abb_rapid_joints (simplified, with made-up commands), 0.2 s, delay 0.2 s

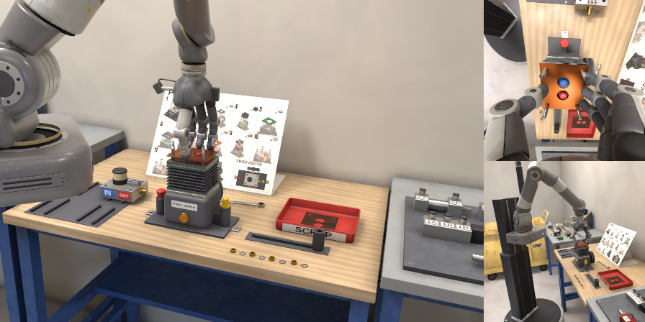R joints 21 34 59 123 -55 53 4, 448 214 989, 0 1 -100, 69 72 1, 61, tips 0 -42 175, 30 42 178, 0 42 178, -30 42 178. Torso joints 821. Base. Camera 46 -879 1354, 42 85 -33, 90 -43 4
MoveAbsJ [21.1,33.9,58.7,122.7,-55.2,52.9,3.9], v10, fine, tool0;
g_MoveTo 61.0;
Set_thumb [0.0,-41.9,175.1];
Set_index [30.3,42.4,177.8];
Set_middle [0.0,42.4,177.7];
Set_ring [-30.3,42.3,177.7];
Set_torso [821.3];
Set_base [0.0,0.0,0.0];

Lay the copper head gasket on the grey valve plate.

MoveAbsJ [20.0,34.8,57.3,123.0,-56.2,51.6,5.2], v30, fine, tool0;
g_MoveTo 46.2;
Set_thumb [0.0,-30.2,172.4];
Set_index [30.3,36.3,176.8];
Set_middle [0.0,36.3,176.8];
Set_ring [-30.3,36.2,176.7];
Set_base [-0.1,0.0,0.0];
